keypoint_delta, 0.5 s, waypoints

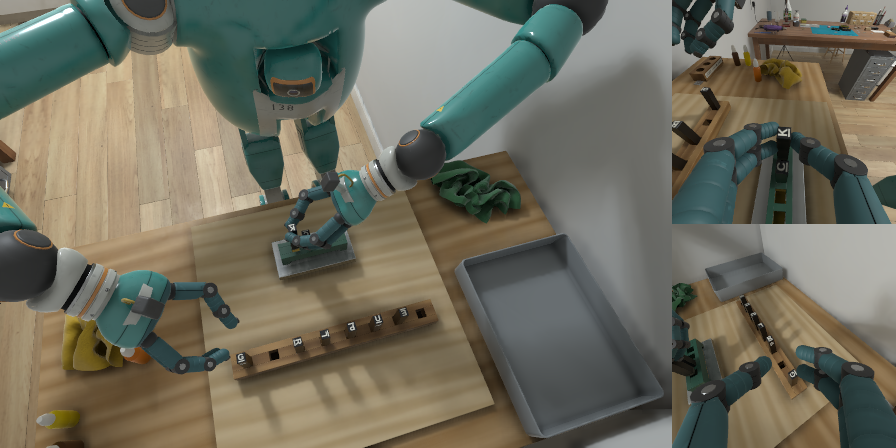R -140 517 92, 75 64 -18, -24 1 -97, 26, tips 0 -22 146, 12 21 146, -12 21 146. L -53 561 275, -80 54 -26, -30 2 95, 9, tips 0 13 145, 12 -13 146, -12 -13 146. Base. Camera 1551, 2 89 45, 100 -3 0

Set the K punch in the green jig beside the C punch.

R500500500501500504499500496t500500499i500500500m500500500 L500525500502500492497500509t500489495i500510496m500510496
